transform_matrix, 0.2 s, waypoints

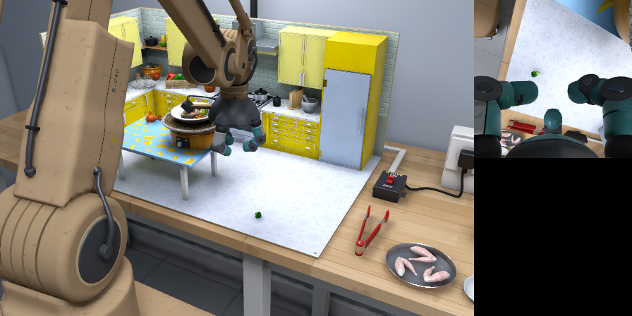R 552 77 154, 0 2 -100, 100 -8 0, 36, tips 0 -28 109, 25 14 109, -25 14 110. Camera -233 -393 615, 76 45 -47, 50 -87 -2
matrix: 0.083 0.997 -0.001 0.552 0.996 -0.083 0.023 0.077 0.023 -0.003 -1.000 0.154; gripper: 0.036; thumb: 0.000 -0.028 0.109; index: 0.025 0.014 0.109; middle: -0.025 0.014 0.110

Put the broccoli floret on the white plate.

matrix: 0.080 0.997 -0.004 0.537 0.997 -0.080 0.018 0.022 0.018 -0.006 -1.000 0.094; gripper: 0.037; thumb: 0.000 -0.029 0.109; middle: -0.026 0.014 0.110
